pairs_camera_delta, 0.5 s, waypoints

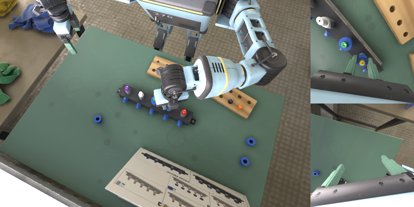R -328 -263 792, 1 37 93, -5 -93 37, 110. L 55 8 755, 1 37 93, 98 -20 6, 31. Base. Camera 1628, -1 -37 -93

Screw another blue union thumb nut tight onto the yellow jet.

R: position x=+0 y=+0 z=+0 | L: position x=-1 y=+1 z=-1 rotation rx=+0.9 ry=+23.1 rz=+58.6 grip=-9
